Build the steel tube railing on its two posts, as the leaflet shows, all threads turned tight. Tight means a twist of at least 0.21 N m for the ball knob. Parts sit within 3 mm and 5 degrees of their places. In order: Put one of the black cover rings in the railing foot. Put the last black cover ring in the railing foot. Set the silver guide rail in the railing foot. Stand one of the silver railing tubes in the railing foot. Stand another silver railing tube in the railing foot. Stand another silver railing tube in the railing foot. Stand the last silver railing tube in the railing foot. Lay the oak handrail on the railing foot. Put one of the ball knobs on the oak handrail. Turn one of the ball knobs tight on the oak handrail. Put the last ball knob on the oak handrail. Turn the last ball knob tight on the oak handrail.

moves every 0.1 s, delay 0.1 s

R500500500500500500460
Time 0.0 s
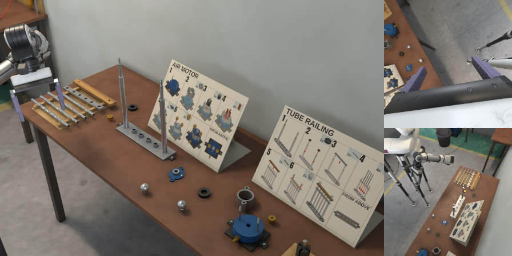C536 R393691527523589461410504456110e359684625

R501502504500499500460
R503505511500497499460
R506511523499493498500
R509517535499489497464
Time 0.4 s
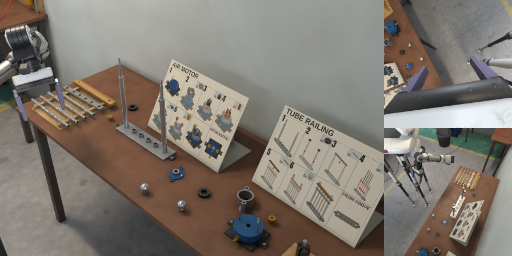C536 R393692530525589462412505453095e358686626

R511521544499486496500
R512522548498485496500e462530524
R513522550498484496500e461532521
R513523551499484496500
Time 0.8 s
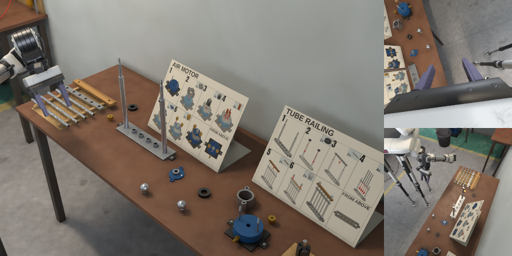C536 R398701549537586466424507436066e344696637

R512523550499485496500
R512523550499485496500e462531510
R512523550499484496500e465531506
R512523551498484496500
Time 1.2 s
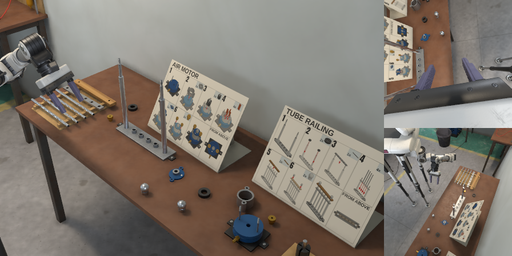C536 R404711571550583474441510420066e326710643

R512523551498484496500
R512523551499484496500
R512522550499484496500
R511522551499485496500
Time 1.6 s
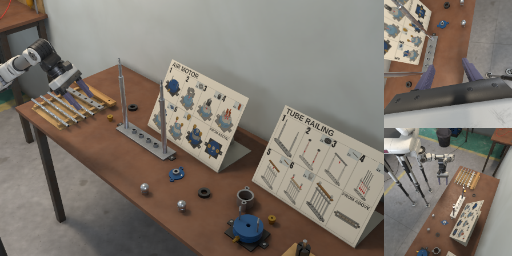C536 R409722595560579486465510407066e309725643

R511522552499485496500e479526493
R511523551499484496500
R511523551498484496500
R511522551498484495500
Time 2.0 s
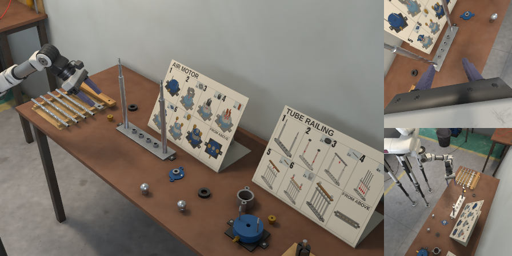C536 R414731614566575497485510402066e302733641

R511522551499484495500
R511522551499484496500
R511522552499484496500
R510522552498484496500
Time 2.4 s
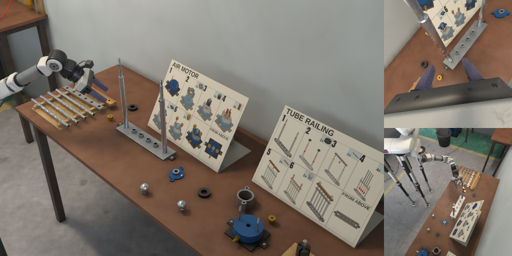C536 R418741637569571511508508401066e298741638

R511522551498485496500
R513522550499485496500
R516523548499485496500
R520523547499485495500
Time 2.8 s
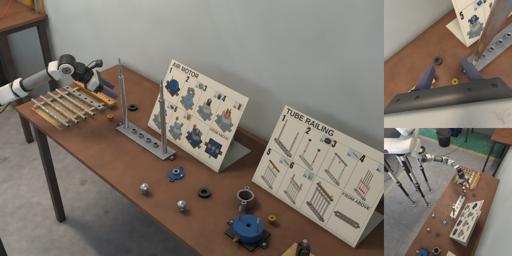C536 R423751658569568525531504405066e299746635

R522524543499487496500
R523525537499489497500
R520527528499492497500
R516531518500495498500
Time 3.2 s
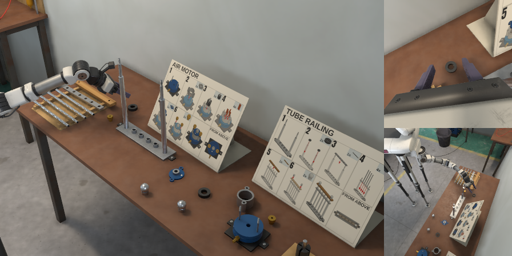C536 R433764677567565537548500412066e309749633

R511527509
R508518504
R504509501
R502504500
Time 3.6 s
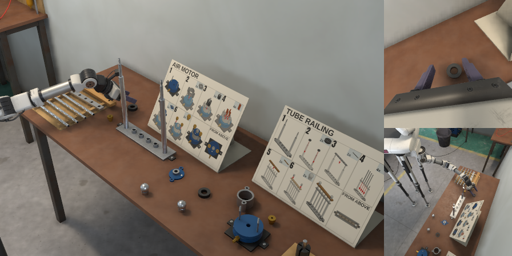C536 R436773680566564538550500413066e312751632

R501501500
hold
hold
R501504498
R502509496
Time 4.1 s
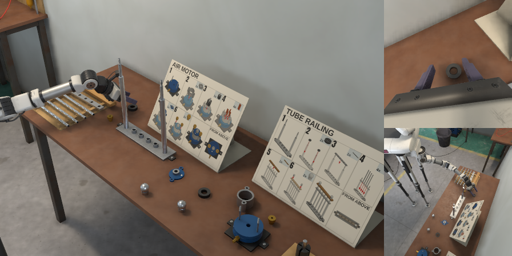C536 R437773680566564538550500413066e312752631

R503515495
R503518496
R502518497
R500513499
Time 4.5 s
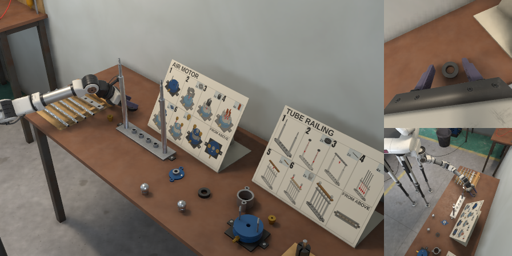C536 R438779678566564538549500413066e313754630

R500507500
hold
hold
R500500500499500500464
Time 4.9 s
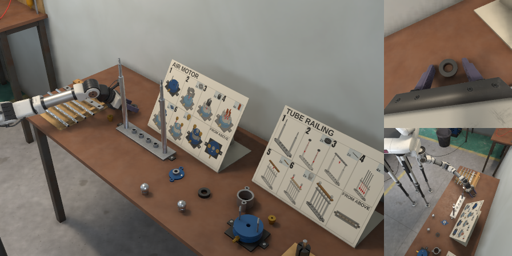C536 R438783677567564538549500413066e313756628

hold
hold
hold
hold
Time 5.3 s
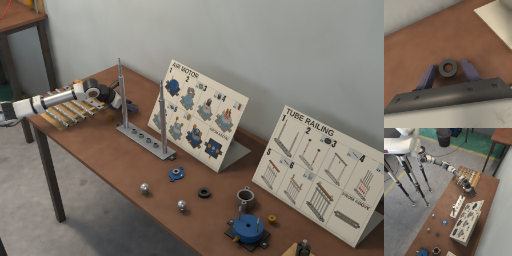C536 R438783677567565537549500413054e313756629

hold
hold
hold
R500492500
R499483500
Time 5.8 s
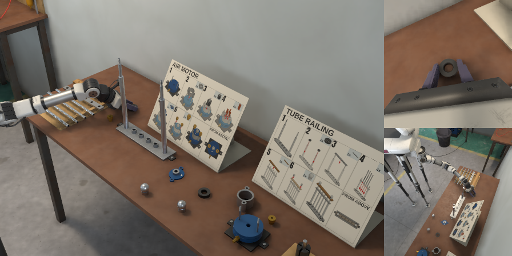C536 R438783677566565538549500413042e313756629

R499469498
R499459495501502499500
R498453490501504500500
R497450486500506500500
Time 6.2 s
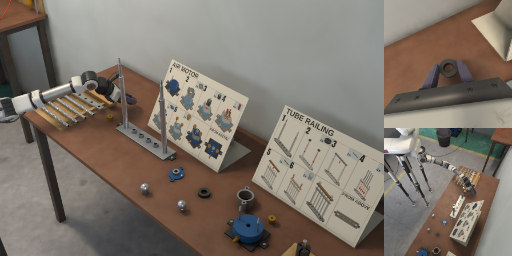C536 R438771677567564537549500413042e312752631

R497449483500507500500
R497450483500507499500
R497449483500507499500
R497449482500507500500
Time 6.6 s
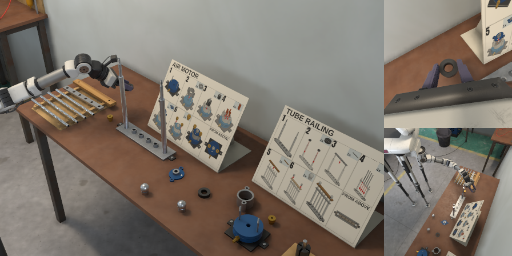C536 R436749670570564531541500409042e311743636

R497449482500507500500
R496451483500507499500
R496456485500506499500
R497463487500505500500
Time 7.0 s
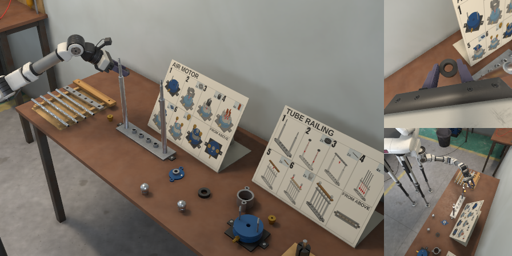C536 R435728663574563524531500405042e311732641

R499474491500504500500
R499484495
R500493498500501500500
hold
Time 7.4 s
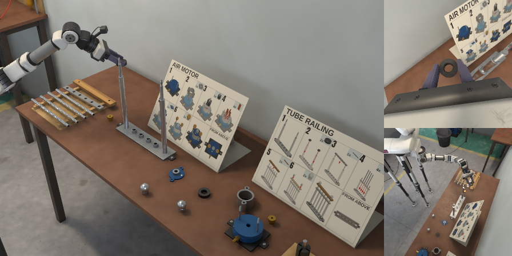C536 R434715659575563520526500403042e312725643

hold
hold
R499497500
R499491500e500494499
R500482500e500485499
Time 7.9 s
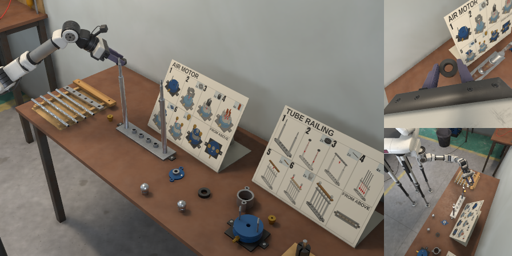C536 R434715659575563520525500403042e313725643

R500476500e500478500
R500475500e500477501
R500477500e500478501
R500482500e500482500
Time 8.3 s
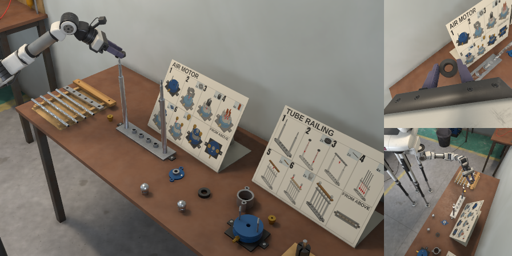C536 R434706659575563520525500403042e313716643

R500490500e498489499
hold
R500500500
hold
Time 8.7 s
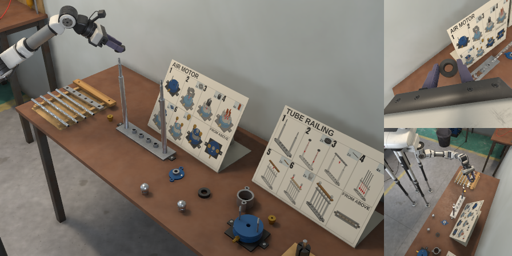C536 R434701659575563520526500403042e313711643

hold
R500495493500502499500
R501491486500503499500
R502484474501506500500
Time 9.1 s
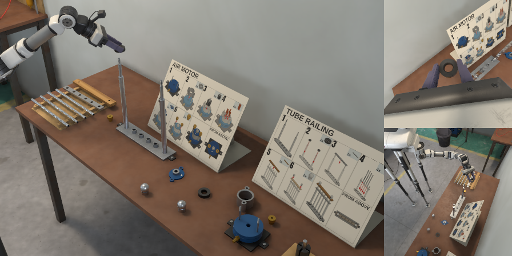C536 R434700657576563518524500403042e313711643

R503479463501509500500
R503479458500510499500
R503484462500509499500
R502497476500506500500
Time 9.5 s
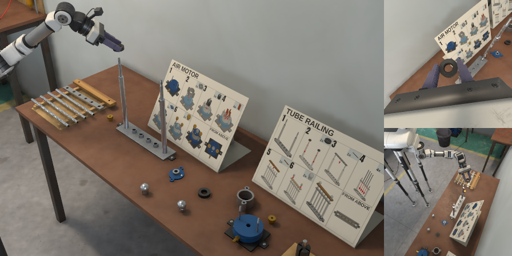C536 R435693644578562511514500401042e315707643

R501509490
R501511498
R500506501
R500502500
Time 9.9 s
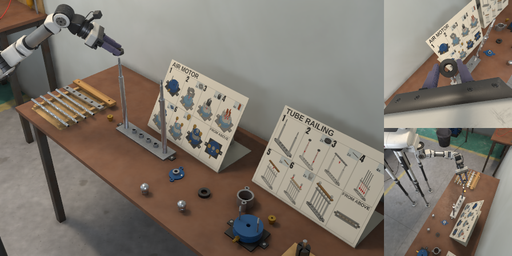C536 R436694638578562507508500400042e316709643

hold
R500500500
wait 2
R500506501500500501500
R500514502
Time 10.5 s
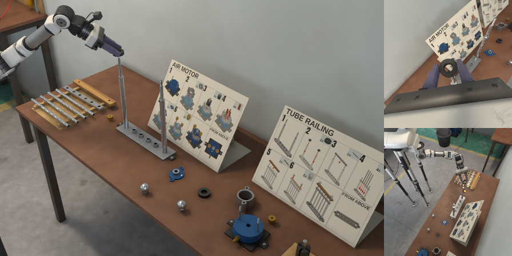C536 R435694638578562507508500400042e315709643

R500525502499500502500
R500533502499500502500
R500538501e494526492
R499539500
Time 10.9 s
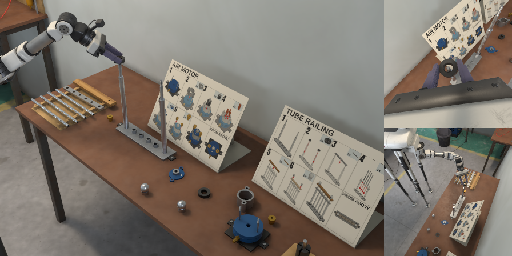C536 R436706638576564506508500400042e313717641

R500536500
R500532501
R500532500
R500538500
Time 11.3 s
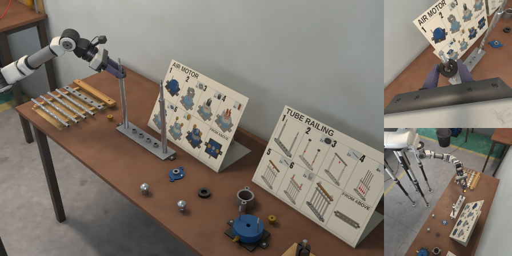C536 R436720638576564506508499400042e311725638

R500546500
R500551501
R500554501
R500555501
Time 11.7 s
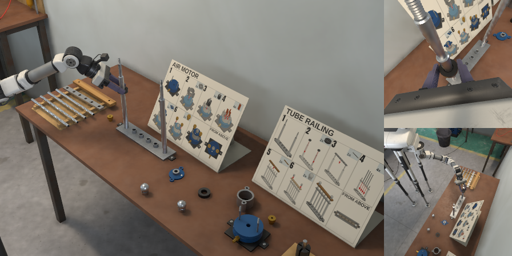C536 R436739638576564506508500400042e307736633

R501556501
R501555501
R500551502500499500500
R500545502
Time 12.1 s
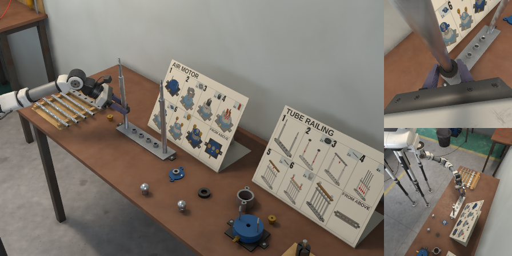C536 R436762637576564506508500400042e303747624

R500534502
R500524502
R500514501
R500508501
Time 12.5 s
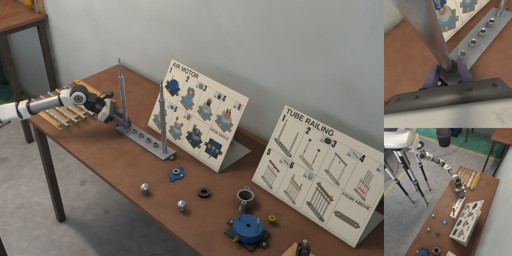C536 R436779637576564506508500400042e302753618

hold
hold
R500500501500500501512
hold
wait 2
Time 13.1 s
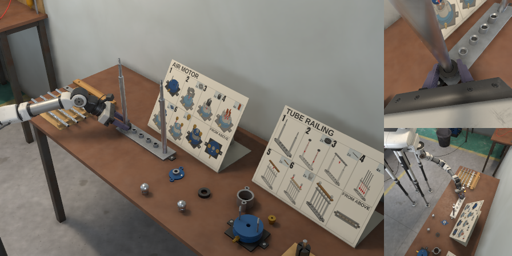C536 R436780637576564506508500400042e302754618

R501500501
hold
hold
hold
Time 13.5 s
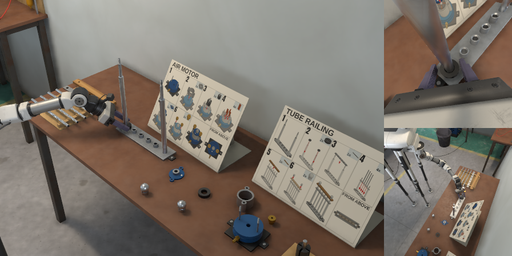C536 R436780638576565506508500400054e302753619

R495496499
R489491498
R482484495
R479479490500500500512
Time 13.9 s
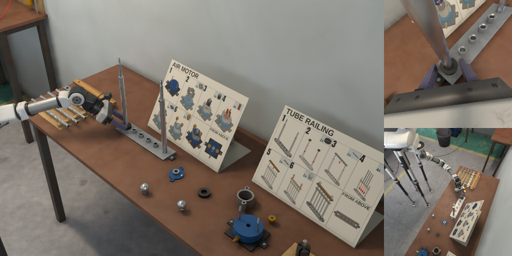C536 R433777637576565506508500400054e300753618

R485480478
R495483466
R502487461
R504490463500499500500
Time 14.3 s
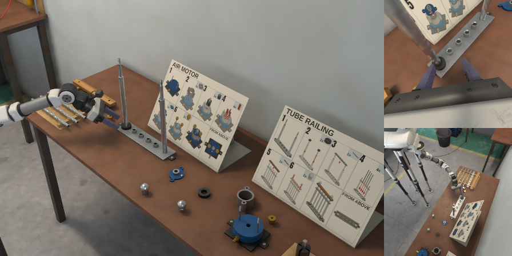C536 R428769626576564506508500400066e296755616

R504493473
R503495483
R502498492
hold
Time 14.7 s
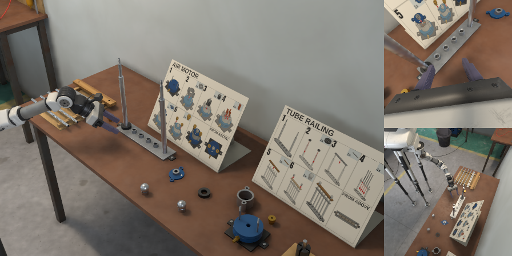C536 R429766616576564507509500400066e298758613

hold
B500500499
B500502492
B501505478
B502509462
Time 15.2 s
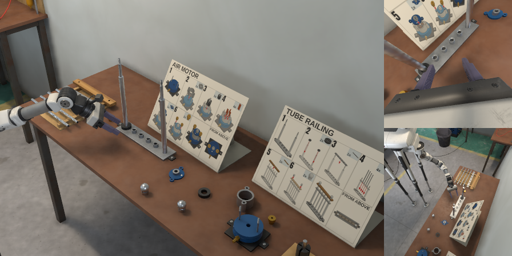C536 R431766614576564506508500400066e299758613

B503511449
B504513439
B504515433
B504516432
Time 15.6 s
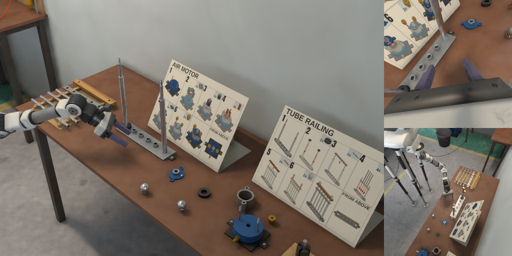C536 R444766588576564492489500401066e316758612

B504515435
B504513442
R500500500 B503510452
B502507466
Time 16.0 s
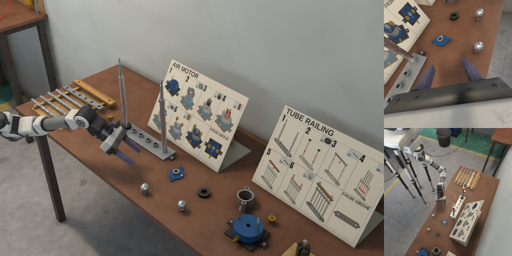C536 R453766562573564478472500404066e330758608

B501504482
hold
hold
hold
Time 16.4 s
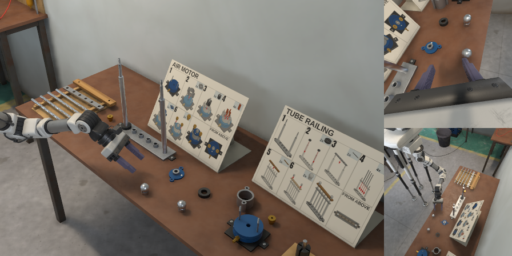C536 R454766557573564476469500405066e333758607

hold
R507499498
R516499495
R530498490500499500500
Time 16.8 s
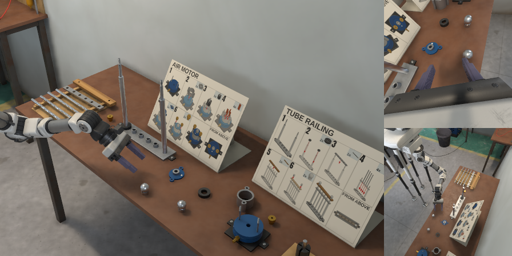C536 R457766556573564476469500405066e336757607

R542497486
R549496483500499500500
R551496482
R552496482500498499500
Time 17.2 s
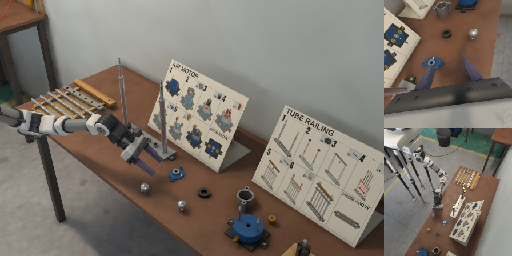C536 R474765551572565477470500405066e351752605

R552496483
R553496482
R552497483499499499500
R548501484499498499500
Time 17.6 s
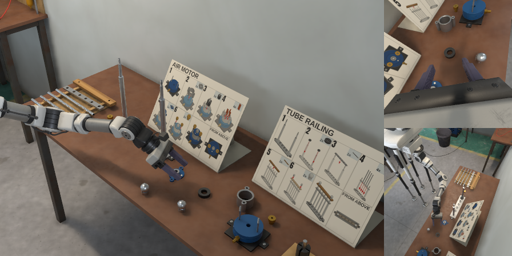C536 R499764542573565478472500404066e376739595

R541507486
R531517490
R520525495
R511522498
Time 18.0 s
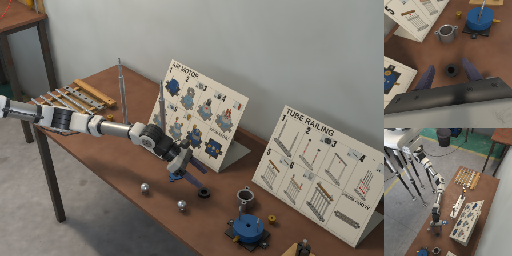C536 R512769538573565479473500404066e385734587

R505515499
R502508500
R501504501
R501501500
